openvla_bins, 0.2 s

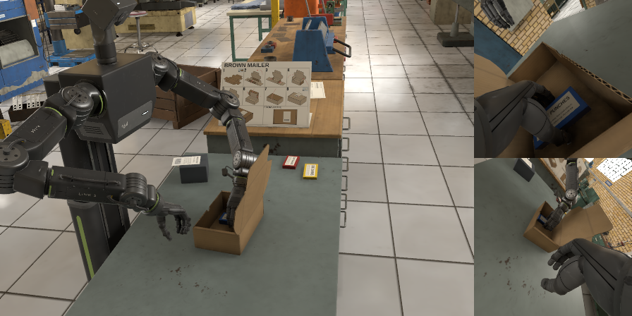R -172 207 1287, 19 93 32, 61 -37 70, 25, tips 12 20 105, 18 58 105, 3 58 105, -11 58 102, -23 60 92. L -6 210 1614, 7 90 43, 35 -42 84, 64, tips 13 0 105, 18 -77 105, 3 -77 106, -10 -78 103, -23 -78 90. Base. Camera 900, -6 -90 -43

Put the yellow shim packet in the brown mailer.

128 128 128 128 128 128 79 128 128 128 128 128 128 128 128 128 128 128 128 128 128 128 127 124 126 128 128 128 204 128 128 128 128 128 128 128 128 128 128 128 128 128 128 128 128 128 128
